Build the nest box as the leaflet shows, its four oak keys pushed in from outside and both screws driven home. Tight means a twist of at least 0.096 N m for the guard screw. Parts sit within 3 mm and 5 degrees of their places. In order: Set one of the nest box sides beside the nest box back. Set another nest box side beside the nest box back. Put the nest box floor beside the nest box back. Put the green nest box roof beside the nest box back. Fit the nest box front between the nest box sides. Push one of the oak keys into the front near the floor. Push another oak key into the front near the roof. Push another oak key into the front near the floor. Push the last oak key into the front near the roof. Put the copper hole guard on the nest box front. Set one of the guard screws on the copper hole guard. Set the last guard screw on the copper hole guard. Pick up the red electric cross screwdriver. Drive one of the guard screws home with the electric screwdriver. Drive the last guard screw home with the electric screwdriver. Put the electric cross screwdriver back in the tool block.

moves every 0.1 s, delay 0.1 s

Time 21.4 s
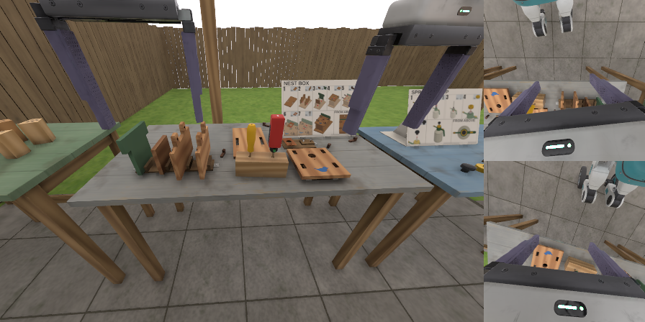C534 R565530323500600500402500479128e606483264 L464524314500600500402500479128e428474251 E488535

hold
R500498500 L500498500
R500494500e500494500 L500494500e500494500
R500489500e500488500 L500489500e500488500
R500484500e500483500 L500484500e500482500
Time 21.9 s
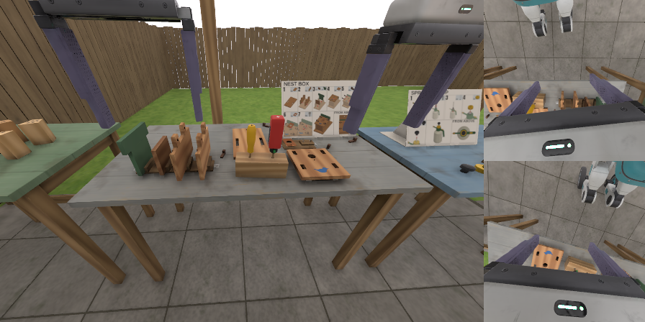C534 R565529323500600500402500479128e606483264 L464523314500600500402500479128e428474251 E488535

R500479500e500480500 L500479500e500480500
R500474500e498478500 L500474500e501479501
R500475500e498478500 L500475500e501480501
R500479500e499479500 L500479500e501480500
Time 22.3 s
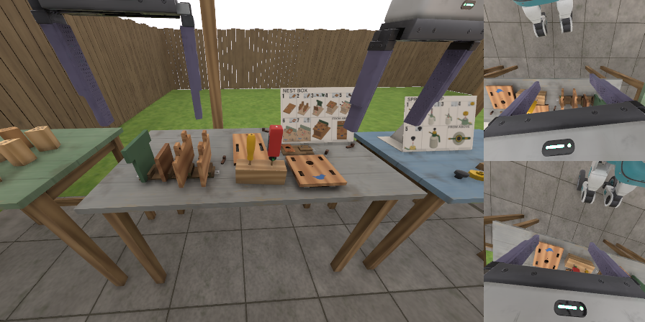C534 R565528323500600500402500479128e606483264 L464522314500600500402500479128e428474251 E488535

R500480500e500480500 L500480500e500480500
R500480500e500480500 L500479500e500480500
R500481500e501480500 L500481500e500480500
R500480500e500480500 L500481500e500480500
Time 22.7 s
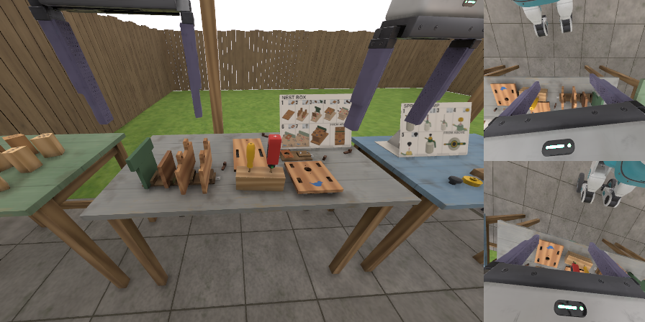C534 R565528323500600500402500479128e606483264 L464522314500600500402500479128e428474251 E488535

R500481500e501480500 L500481500e500480500
R500480500e500480500 L500480500e500480500
R500480500e500480500 L500480500e500480500
R500480500e500480500 L500480500e500480500
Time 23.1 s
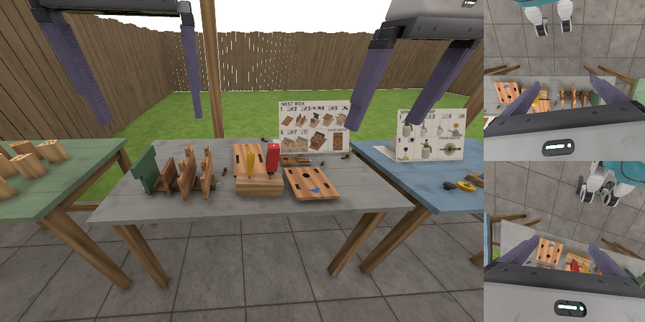C534 R565528323500600500402500479128e606483264 L464522314500600500402500479128e428474251 E488535

R500481500e500480500 L500480500e500480500
R500481500e501481500 L500481500e499480500
R500480500e500480500 L500480500e500480500
R500480500e500480500 L500480500e500480500
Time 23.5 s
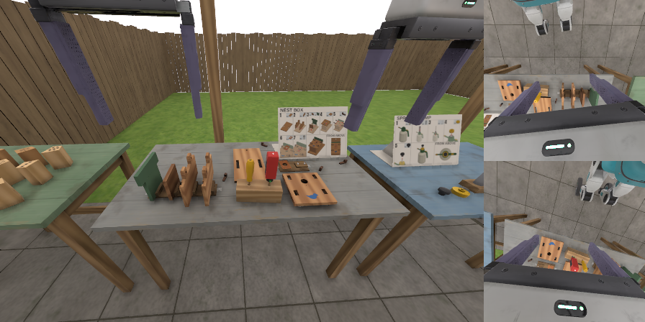C534 R565528323500600500402500479128e606483264 L464522314500600500402500479128e428474251 E488535

R500481500e500480500 L500481500e500480500
R500483500e501481500 L500483500e499480500
R500487500e503483500 L500487500e498480499
R500492500e502489500 L500493500e498487500
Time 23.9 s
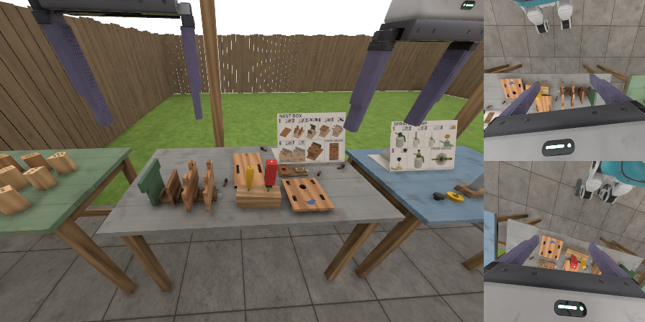C534 R565529323500600500402500479128e606484264 L464523314500600500402500479128e428475251 E488535

L500497500
hold
hold
hold
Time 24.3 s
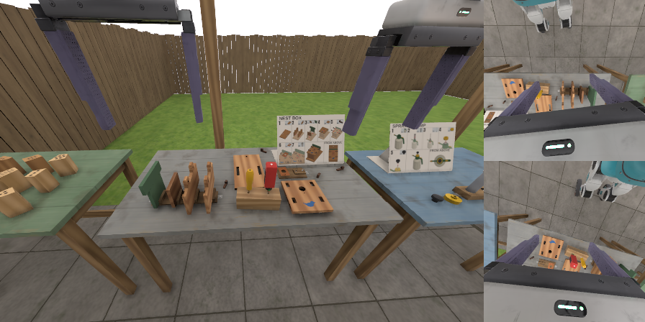C534 R565530323500600500402500479128e606483264 L464524314500600500402500479128e428474251 E488535

hold
L500500500
R501499500
R503498499501501500500
R506497499501502501500
R508495498502503501500
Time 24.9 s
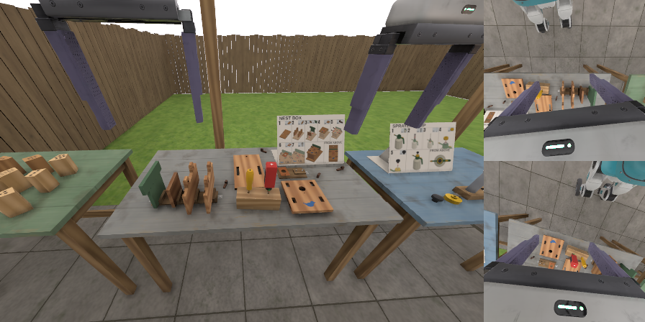C534 R566529323499600501402499480128e608484263 L464524314500600500402500479128e428474251 E488535

R511494498502503501500
R513493497503504502500e508501488
R515493496503505502500e509502485
R517492494503505502500e510504484
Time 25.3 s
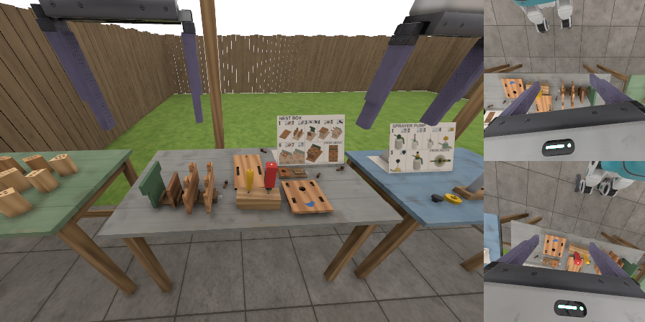C534 R572526321497600505401498486128e611485258 L464524314500600500402500479128e427474251 E488535

R519492494504505503500e512507483
R520492494504506504500e513508482
R521492492504506504500e514510482
R522493492504506504500e515512482
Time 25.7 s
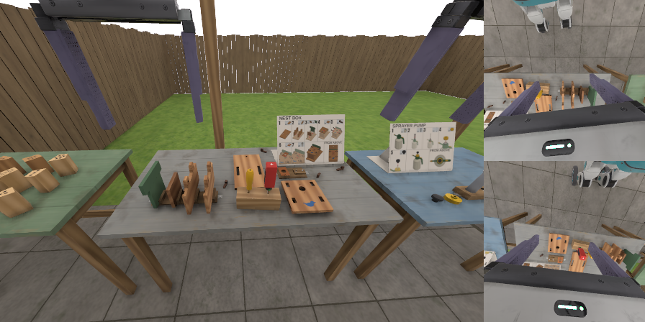C534 R581522318492599512400492494128e617489250 L464524314500600500402500479128e428474251 E488535

R522495491505506505500e515514482
R521496491505506506500e515516481
R521497490504506506500e515518483
R520499490504506506500e515520485
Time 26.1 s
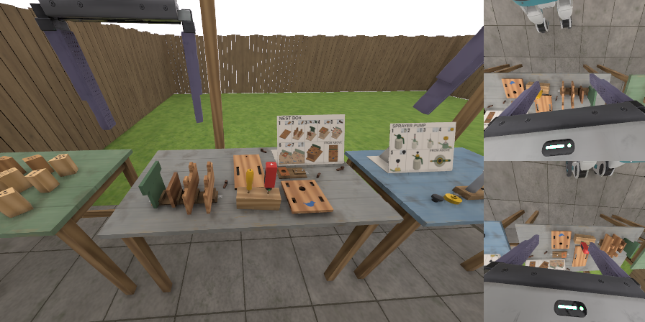C534 R589521315485597519401484501128e623494244 L464524314500600500402500479128e427474251 E488535

R518501491504505507500e514523486
R516502492504504508500e513524489
R514503493504503508500e513526492
R511504495504502507500e512527495
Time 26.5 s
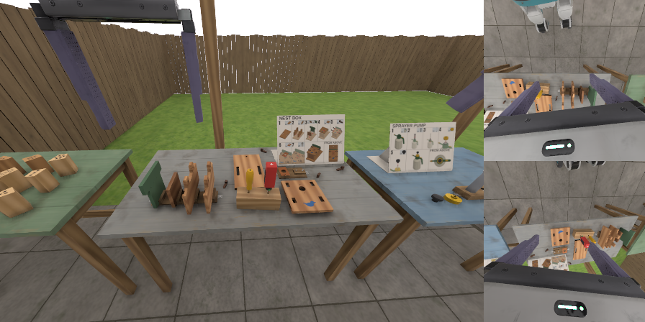C534 R597521311474592528405471507128e631508237 L464524314500600500402500479128e428474251 E488535

R507505496504501507500e510526498
R504505498504500507500
R501505500504499507500
R498504501504499507500e507527508
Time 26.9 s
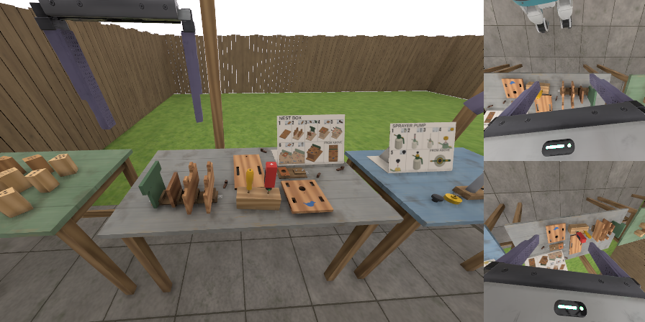C534 R599523310465587533408461506128e634517237 L464524314500600500402500479128e428474251 E488535

R495503503503498506500e505525512
R490504505503496505500e503522516
R485508508501496505500e502522520
R478514512497496505500e500519526
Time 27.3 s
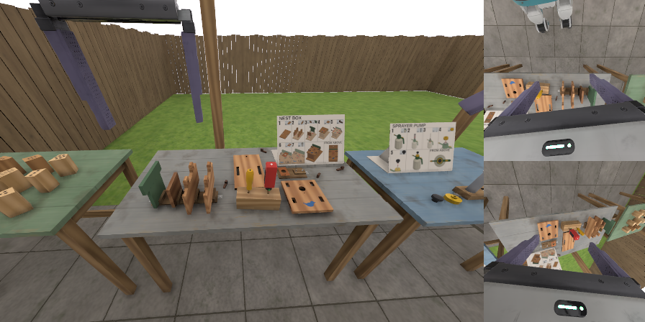C534 R595526312454581536413451499128e637531244 L464524314500600500402500479128e428474251 E488535

R470520514493495504500e498514530
R465524514491495502500e495511532
R462524512491496500500e493508531
R462523510491496498500e492502530 Le501499500
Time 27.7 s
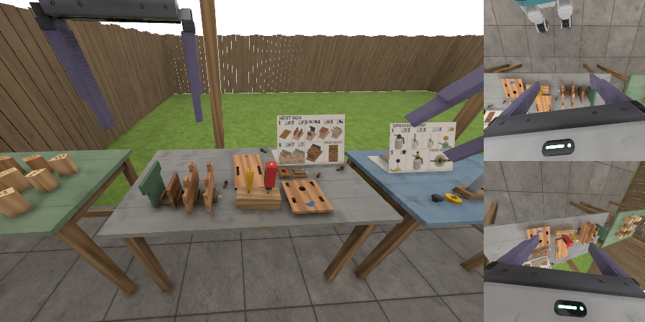C534 R580535318450583522414449499128e634536258 L464524314500600500402500479128e428474251 E488535

R463520507491496497500e490498528
R461519505492496495500e488494529
R464518502493496494500e488491526
R469516500494497493500e488489523
